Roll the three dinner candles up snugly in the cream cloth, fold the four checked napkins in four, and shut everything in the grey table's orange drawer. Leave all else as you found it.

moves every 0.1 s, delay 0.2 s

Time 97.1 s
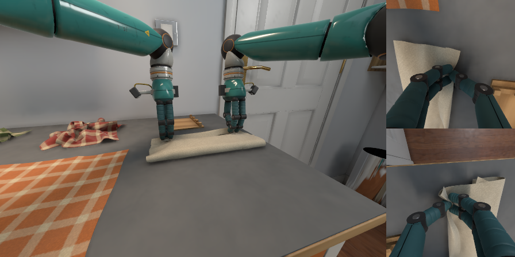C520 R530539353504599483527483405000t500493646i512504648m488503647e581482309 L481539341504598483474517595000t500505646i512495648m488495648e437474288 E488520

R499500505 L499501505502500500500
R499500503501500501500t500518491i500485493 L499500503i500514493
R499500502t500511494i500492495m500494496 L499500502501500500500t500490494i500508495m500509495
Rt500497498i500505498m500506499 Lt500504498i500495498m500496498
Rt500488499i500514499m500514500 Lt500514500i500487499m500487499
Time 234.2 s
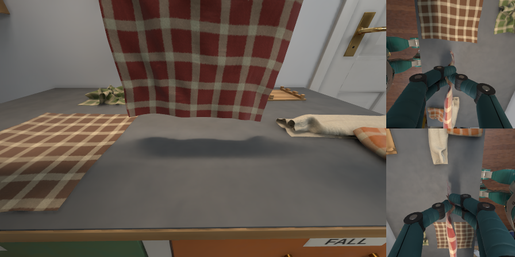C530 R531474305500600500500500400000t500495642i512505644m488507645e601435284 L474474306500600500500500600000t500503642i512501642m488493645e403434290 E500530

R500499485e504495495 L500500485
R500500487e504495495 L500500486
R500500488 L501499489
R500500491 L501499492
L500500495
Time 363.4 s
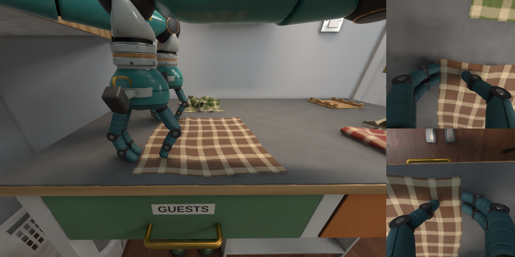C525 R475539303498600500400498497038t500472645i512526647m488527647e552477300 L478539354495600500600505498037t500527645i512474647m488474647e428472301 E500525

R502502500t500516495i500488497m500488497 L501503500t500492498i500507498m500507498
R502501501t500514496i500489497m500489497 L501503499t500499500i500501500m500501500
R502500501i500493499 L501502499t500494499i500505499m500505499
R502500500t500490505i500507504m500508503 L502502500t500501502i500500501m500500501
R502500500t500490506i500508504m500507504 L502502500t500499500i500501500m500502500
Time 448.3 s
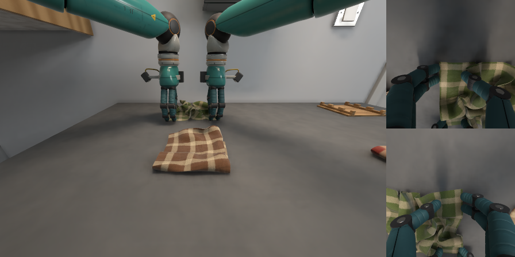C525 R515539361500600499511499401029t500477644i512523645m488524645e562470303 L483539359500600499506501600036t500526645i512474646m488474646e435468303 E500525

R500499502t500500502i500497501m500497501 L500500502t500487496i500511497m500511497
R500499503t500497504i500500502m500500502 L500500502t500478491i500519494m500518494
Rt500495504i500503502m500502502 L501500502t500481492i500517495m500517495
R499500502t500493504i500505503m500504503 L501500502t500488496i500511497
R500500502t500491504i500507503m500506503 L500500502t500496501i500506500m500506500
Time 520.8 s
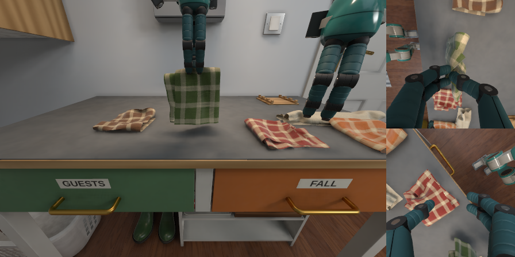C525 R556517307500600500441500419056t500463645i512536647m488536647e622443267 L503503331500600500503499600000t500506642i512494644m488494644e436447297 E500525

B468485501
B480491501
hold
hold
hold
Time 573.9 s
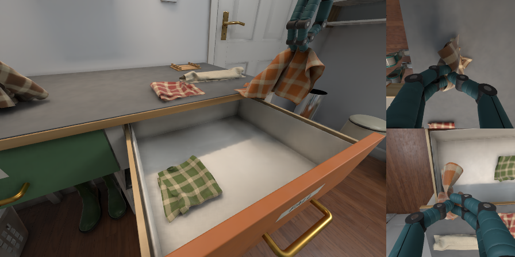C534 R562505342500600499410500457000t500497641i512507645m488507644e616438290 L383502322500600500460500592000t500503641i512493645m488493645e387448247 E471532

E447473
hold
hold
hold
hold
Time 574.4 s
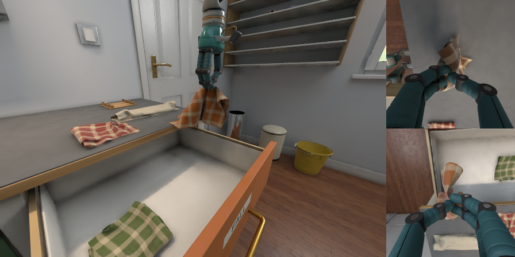C522 R512509363500600500434500425000t500497641i512507645m488507644e582443336 L355507275500600500428500569000t500503641i512493645m488493645e388453207 E450522

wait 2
E502500
E519502
E548505
E583509
E612513
E630515
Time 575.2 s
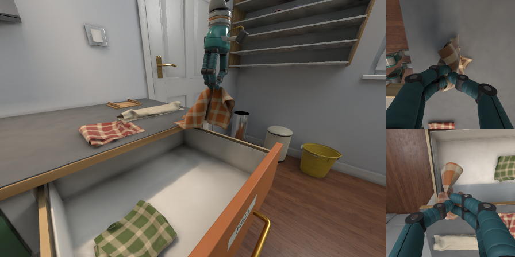C522 R516509363500600500431500427000t500497641i512507645m488507644e585443333 L357507279500600500430500572000t500503641i512493645m488493645e387453211 E454522

E635515
E625513
E601511
E566507
hold
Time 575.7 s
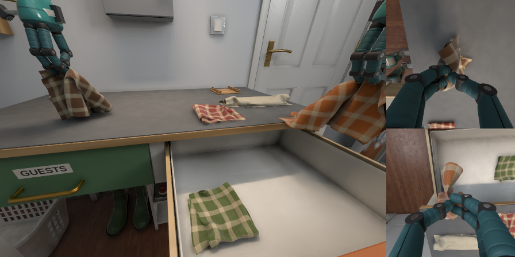C526 R593504329500600499402500480000t500497641i512507645m488507644e633438265 L415502353500600500485500599000t500503641i512493645m488493645e400447279 E492527

hold
hold
hold
hold
hold
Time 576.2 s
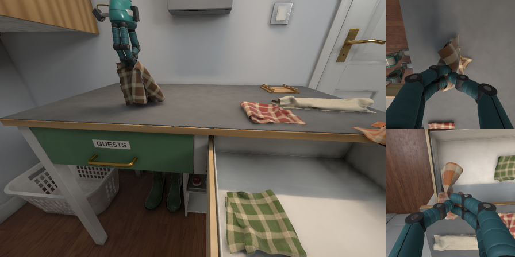C528 R621505293500600499400500509000t500497641i512507645m488507644e640439221 L456503367500600500513500599000t500503641i512493645m488493645e421449301 E505528

L505501498
L510503495
L514505493
L515506492e500499499
L515507491e500498499
L514507490
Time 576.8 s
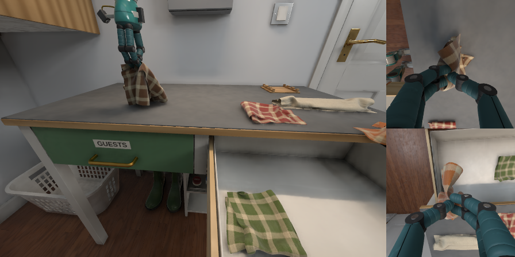C528 R621505293500600499400500509000t500497641i512507645m488507644e640439221 L461505365500600500513500599000t500503641i512493645m488493645e422449301 E505528

L513508489
L512510488
L511512487500500499500
L509514486
L507515487
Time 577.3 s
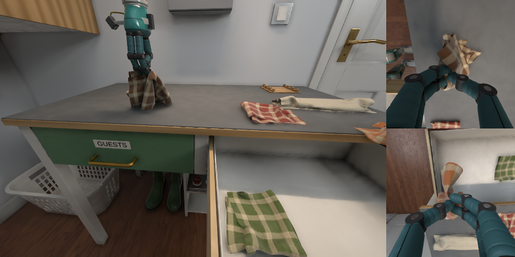C528 R621505293500600499400500509000t500497641i512507645m488507644e640439221 L469509359500600500513500599000t500503641i512493645m488493645e421449301 E505528

L506515488
L504515488
L503515489
L502515489
L501516490
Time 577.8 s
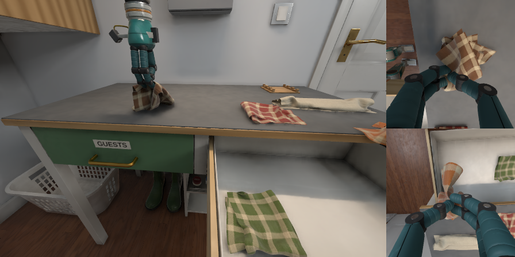C528 R621505293500600499400500509000t500497641i512507645m488507644e640439221 L472518352500600501513499599000t500503641i512493645m488493645e418452300 E505528

L500516491
L500514492
L500513493
L499513494
L498513495
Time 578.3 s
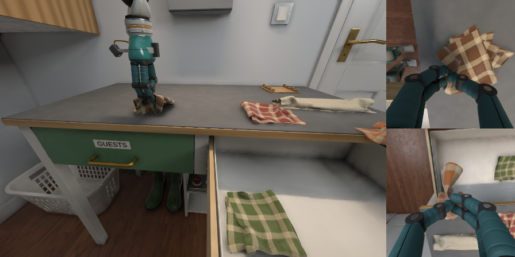C528 R621505293500600499400500509000t500497641i512507645m488507644e640439221 L472525347500600500513500599000t500503641i512493645m488493645e415456300 E505528

L499512495
L499510496
L500507497
L500504498
hold
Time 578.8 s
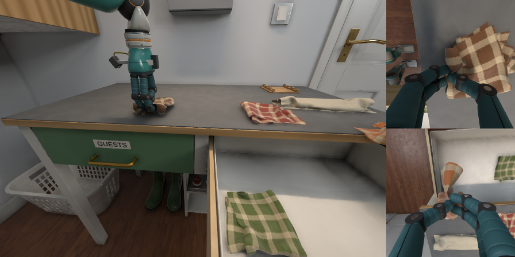C528 R621505293500600499400500509000t500497641i512507645m488507644e640439221 L472532344500600500513500599000t500503641i512493645m488493645e414458299 E505528

hold
L500502500
L500504500
L500505499
L500505498
L499503495t500492497i500510496m500510496
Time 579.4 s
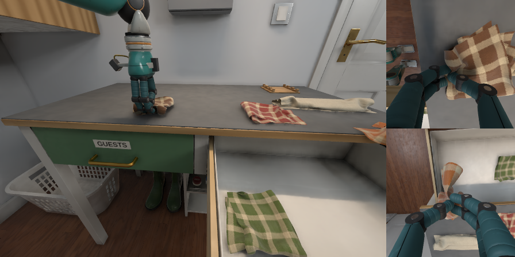C528 R621505293500600499400500509000t500497641i512507645m488507644e640439221 L472533344500600500513500599000t500503641i512493645m488493645e413459299 E505528

L499501493t500504502i500499500m500499500
L499500494t500513505i500492502m500492502
L499501496t500514505i500492502m500491502
L500501497t500514503i500490501m500489501
Lt500507501i500495500m500495500
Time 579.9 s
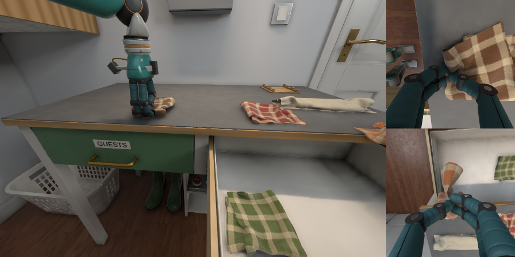C528 R621505293500600499400500509000t500497641i512507645m488507644e640439221 L471535341500600500513500599000t500507643i512491645m488491645e412460298 E505528

L500501498t500509501i500495500m500495500
L499501498t500508500i500496500m500496500
L499500498t500509500i500496500m500496500
L500500498t500509500i500496500m500496500
L500500498t500507500i500496500m500496500
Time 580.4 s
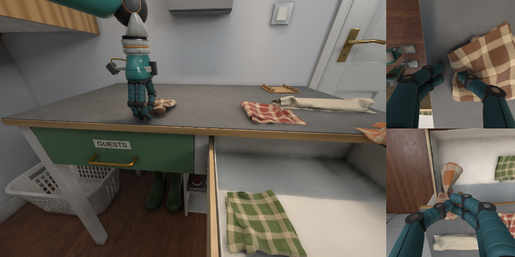C528 R621505293500600499400500509000t500497641i512507645m488507644e640439221 L471535340500600500513500599022t500520645i512481646m488481646e411460298 E505528

L500500498t500507500i500495500m500495500
L500500498
L499500498t500505500i500496500m500496500
L499500498t500503501i500497500
L500499498t500504501i500496500m500496500
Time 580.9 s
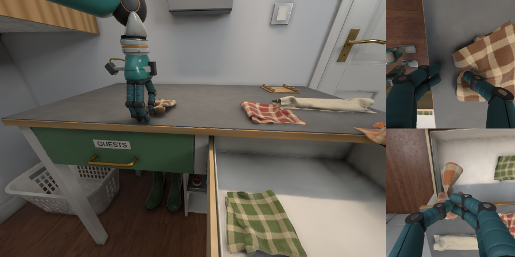C528 R621505293500600499400500509000t500497641i512507645m488507644e640439221 L471535339500600500513500599041t500532645i512474646m488474646e411460298 E505528

L500494499t500502501
L500488500
L500483500t500498500
L500481500t500502499i500494500m500494500
L502479504t500504499i500492500m500492500
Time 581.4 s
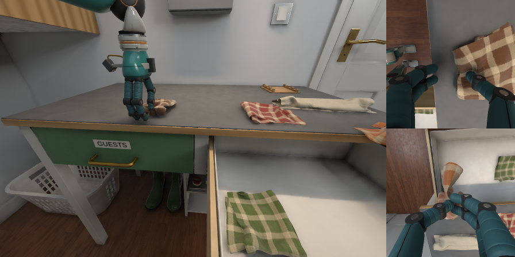C528 R621505293500600499400500509000t500497641i512507645m488507644e640439221 L471532338500600500513500599049t500536646i512470647m488470647e410458297 E505528

L503477509
L505475515t500502500
L507474521e518487507
L508475524
L507476524500499500500
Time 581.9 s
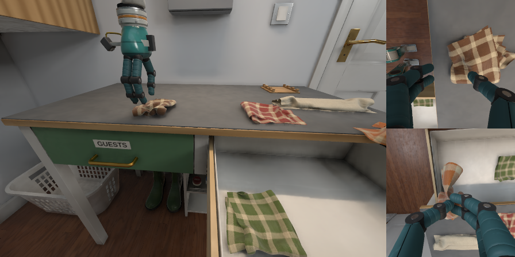C528 R621505293500600499400500509000t500497641i512507645m488507644e640439221 L472520342501600500513500599060t500539645i512463647m488462646e412453298 E505528

L506480520
L505485515
L503492508
hold
hold
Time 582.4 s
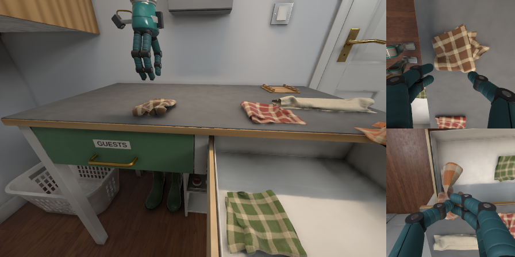C528 R621505293500600499400500509000t500497641i512507645m488507644e640439221 L476508353501600500513500599060t500539645i512462646m488462646e422449301 E505528

hold
R499500500
R497500500 B501498500
R496500500 B501496500
R495500500 B501494500
R493500500 B501492500
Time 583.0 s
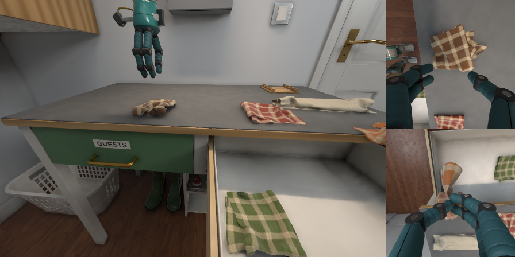C528 R620505293500600499400500509000t500497641i512507645m488507644e640439221 L476508354501600500512500599060t500539645i512462646m488462646e423448301 E505528

R491500500 L500500500 B501491500
R490501500 B501490500
R488501500 B501488500
R487500500 B501487500
R487500500 B502486500
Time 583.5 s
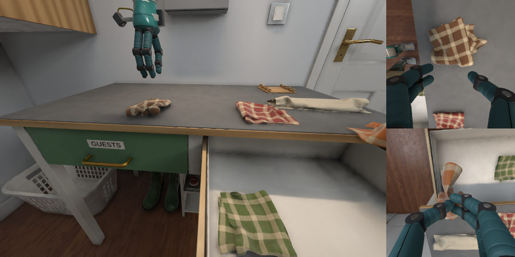C528 R612504293500600499400500508000t500497641i512507645m488507644e636437222 L471506352500600500512500599060t500539645i512462646m488462646e418447299 E505528

R486500500 B502486500
R484500500 B502485500
R484500499 B502484500
R484500499 B502484500
R484500500 B502484500
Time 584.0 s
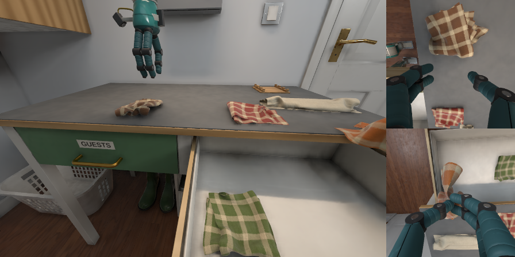C528 R603509293500600499400500510000t500497641i512507645m488507644e634443225 L472512355500600500513500599060t500539645i512462646m488462646e417452302 E505528

R484500500 B502484500
R484500500 B502484500
R485500500 B502485500
R485500500 B501485500
R485500500 B501486500
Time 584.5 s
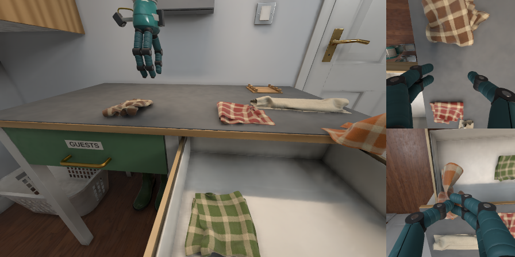C528 R596508293500600499400500510000t500497641i512507645m488507644e636442229 L474510355500600500513500599060t500539645i512462646m488462646e419451303 E505528

R486500499e498497507 B502486500
R488500499 B502487500
R489500501 B501489500
R490500500 B501491500
R491499499 B501492500
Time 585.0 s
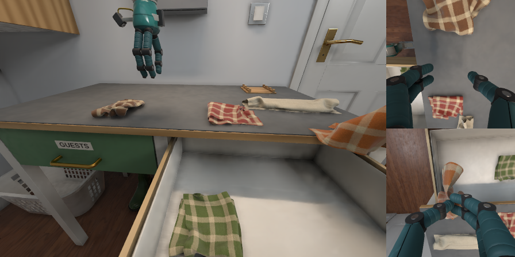C528 R592508297500600500400500509000t500497641i512507645m488507644e639441238 L476510358500600500512500599060t500539645i512462646m488462646e422450305 E505528

R493500500 B501493500
R495501500 B501495500
R497500500 B500496500
hold
R499499500
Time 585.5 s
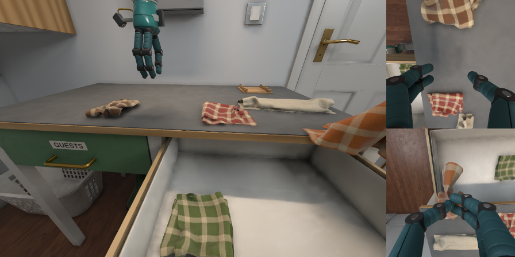C528 R585510295500600499400500509000t500497641i512507645m488507644e634444239 L473513357500600500513500599060t500539645i512462646m488462646e419453304 E505528

R499500500
hold
hold
hold
L504500499500504500500t500496500i500504500m500504500
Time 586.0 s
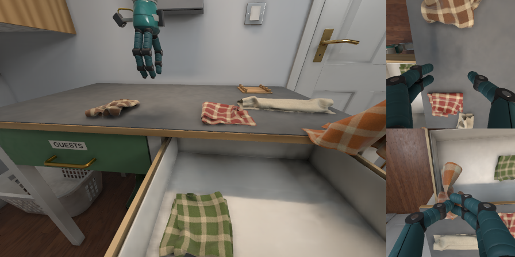C528 R584510295500600499400500509000t500497641i512507645m488507644e635444239 L473513357500600500513500599060t500539645i512462646m488462646e419453304 E505528

L508501498500509500500t500495500i500505500m500505500
L510502498500512500500t500495500i500505500m500505500
L512502498500513500500i500502500m500502500
L513502497500514500500t500491498i500507499m500507499
L514502497500516500500t500497500i500502500m500502500
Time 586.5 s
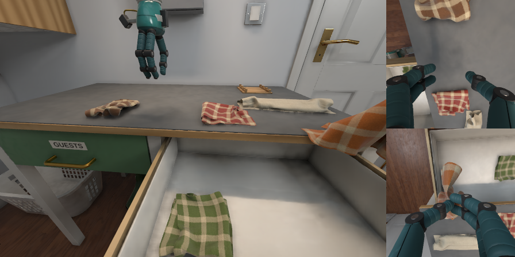C528 R584510295500600499400500509000t500497641i512507645m488507644e634444239 L476513356501600500526500597051t500535645i512466647m488466647e421454305 E505528

L515502497500517500500t500501500
L516502497500517500500i500498500
L516502496500518500500m500499500
L516503496500518501500i500499500
L516503497501517501500
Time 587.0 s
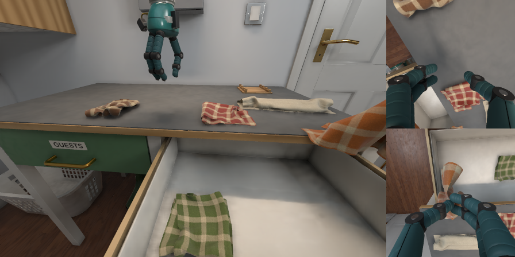C528 R584510295500600499400500509000t500497641i512507645m488507644e634444239 L484514354501600500554500584047t500533645i512469646m488469646e426455306 E505528

L516503497500517500500
L514503498500517499500
L514504498500516500500t500497500i500504500m500504500
L513504497500515500500i500502500m500502500
L513504497500515500500t500489498i500508499m500509499
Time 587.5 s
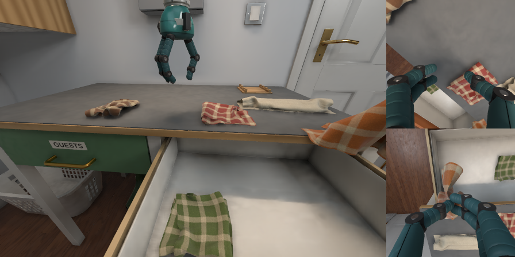C528 R584510295500600499400500509000t500497641i512507645m488507644e634444239 L493516353500600500579500562048t500533645i512468646m488468646e432456307 E505528

L513504498500516500500t500498500i500502500m500502500
L513505498500516500500t500491499i500508499m500508499
L514506498500516500500t500503502i500499501m500498501
L514506498500516500500t500503501
L513506498500516500500t500505501
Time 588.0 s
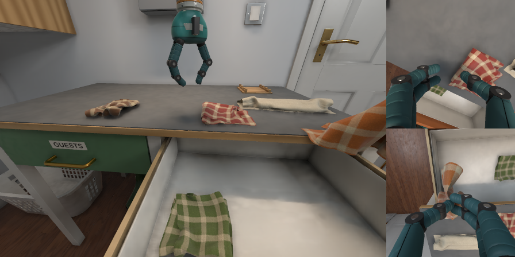C528 R584510295500600499400500509000t500497641i512507645m488507644e634444239 L500519351500600500593500536032t500524644i512475646m488476646e438458308 E505528

L513506497500516500500i500498500m500498500
L512506498500514500500
L511506498500513500500
L510505498500512500500
L509504499500511500500
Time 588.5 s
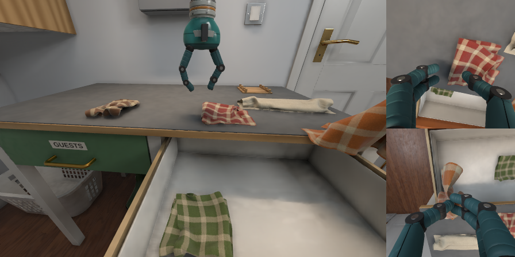C528 R584510295500600499400500509000t500497641i512507645m488507644e634444239 L507522350500600500600500508039t500529646i512472647m488472647e445460308 E505528

L507504499500509500500
L506503499501507500500
hold
L501500500500501500500
hold
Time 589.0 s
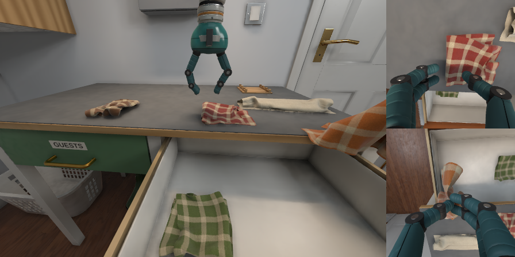C528 R584510295500600499400500509000t500497641i512507645m488507644e634444239 L511524349500600500600500491040t500529646i512472647m488472647e449462308 E505528

hold
L500506500t500501500i500499500m500499500
L500513500
L501518500
L501519501
L501518501
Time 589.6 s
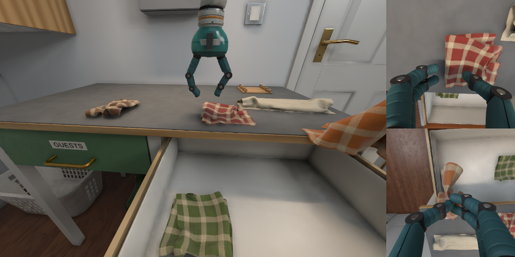C528 R584510295500600499400500509000t500497641i512507645m488507644e634444239 L511527349500600500600500490041t500529646i512472647m488472647e449463308 E505528

L501516500
L500514500
L500511500
L500509500
L500508500
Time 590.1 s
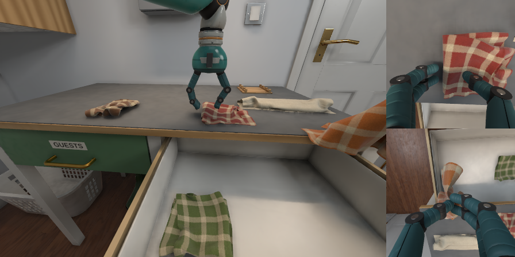C528 R584510295500600499400500509000t500497641i512507645m488507644e634444239 L512536350500600500600500490041t500530646i512471647m488471647e450468308 E505528

L500507500
L500505500m500501500
L501503500t500496499i500503499m500503499
L503501500t500497500i500503500m500504500
L503501500t500496499i500503499m500503499
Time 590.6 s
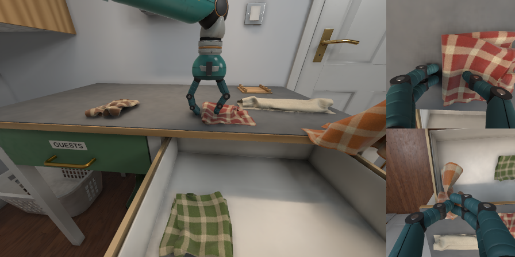C528 R584510295500600499400500509000t500497641i512507645m488507644e634444239 L512540350500600500600500490041t500529645i512471647m488471647e451470308 E505528

L502501500t500490498i500508499m500508499
L502501500t500500501i500501500m500501500
L502501500t500493498i500506499m500506499
L502500500t500484495i500512497m500513497
L502501500t500479491i500518494m500518494
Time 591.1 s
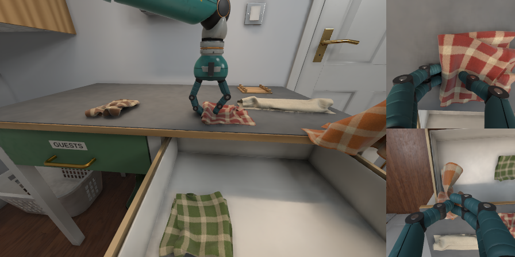C528 R584510295500600499400500509000t500497641i512507645m488507644e634444239 L513540350500600500600500490027t500522644i512477646m488478646e452471308 E505528

L502500500t500482493i500516495m500516495
L503500500t500490497m500510497
L503500500t500496500i500505500m500505500
L502500500t500497500i500504500
L502501500t500497500
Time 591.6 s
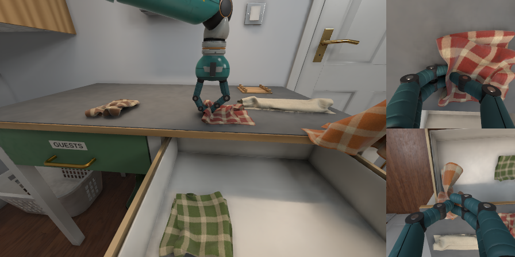C528 R584510295500600499400500509000t500497641i512507645m488507644e634444239 L514540349500600500600500490000t500506639i512490643m488491643e453471308 E505528

L503501500t500495499i500506499m500506499
Lt500487494i500512495m500512495
L502500500t500485493i500514495m500513495
L502501500t500485492i500514494m500514494
L502501500t500485492
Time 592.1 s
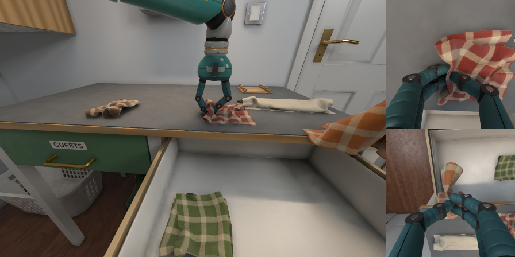C528 R584510295500600499400500509000t500497641i512507645m488507644e634444239 L516540349500600500600500490000t500507641i512490644m488491644e454471307 E505528

Li500515493m500515493
L501500500
hold
hold
Lt500484492
hold
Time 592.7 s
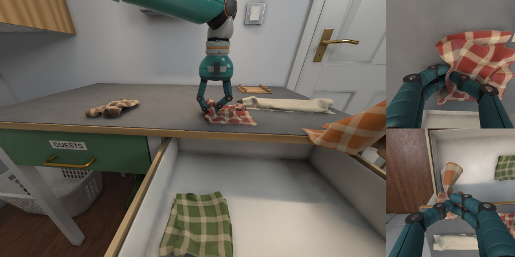C528 R584510295500600499400500509000t500497641i512507645m488507644e634444239 L516540349500600500600500490000t500506642i512490645m488491645e455471307 E505528

hold
L502496500
L503490500i500516493m500516493
L504485499
L504483499
L504482500t500484491
L504483500
L503486499
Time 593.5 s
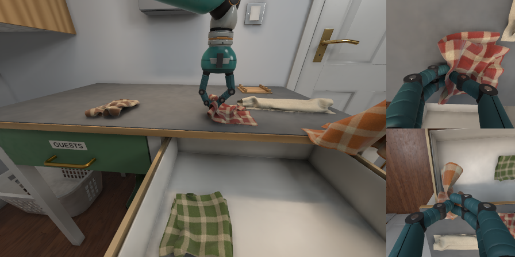C528 R584510295500600499400500509000t500497641i512507645m488507644e634444239 L518534349500600500600500490000t500506642i512491645m488491645e456468307 E505528

L503489499
L502494500
hold
hold
hold
